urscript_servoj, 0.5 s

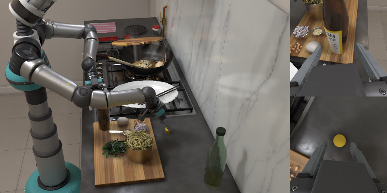R joints 63 34 -58 49 68 -62 -15, 615 -263 37, 40 16 -90, 39 -92 1, 54. L joints 75 27 -105 120 -149 29 -135, 316 -161 103, 19 -81 -56, -97 -23 1, 80. Torso joints 336. Camera 343 -1476 1022, 12 82 -55, 99 -14 0
servoj([1.0959, 0.5852, -1.0068, 0.8561, 1.1907, -1.0792, -0.2562]) # right
rq_move(83) # right
servoj([1.3106, 0.4659, -1.8369, 2.0933, -2.6064, 0.5078, -2.3559]) # left
rq_move(0) # left
set_torso([0.336])

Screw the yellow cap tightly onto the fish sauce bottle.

servoj([1.1015, 0.4987, -1.0059, 0.6849, 1.1952, -1.0219, -0.3457]) # right
servoj([1.2815, 0.2421, -1.8165, 1.8715, -2.5859, 0.5084, -2.3443]) # left
